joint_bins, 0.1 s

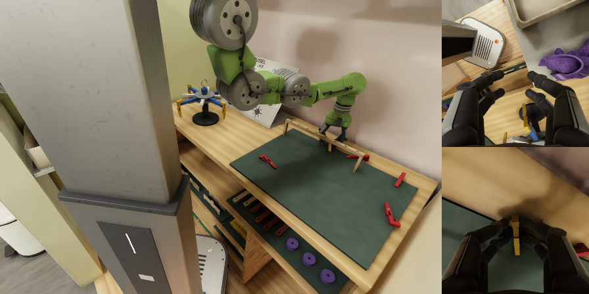R joints 54 19 48 22 145 108 -165, 390 -623 23, -1 0 -100, -24 -97 0, 19, tips 18 -17 147, 18 17 147, -18 19 147, -18 -20 147. L joints -3 -60 88 90 114 159 -40, 338 170 157, 2 -5 -100, 91 41 0, 39, tips 18 27 147, 18 -27 146, -18 -27 147, -18 27 146. Torso joints 744. Base. Camera -433 -276 558, 79 12 -60, 16 -99 0

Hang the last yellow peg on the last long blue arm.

128 128 128 128 128 128 128 21 128 130 128 128 127 128 128 127 128 128 128 128 128 128 128 128 128 128 128 79 128 128 128 128 128 128 128 128 128 128 128 128 128 128 128 128
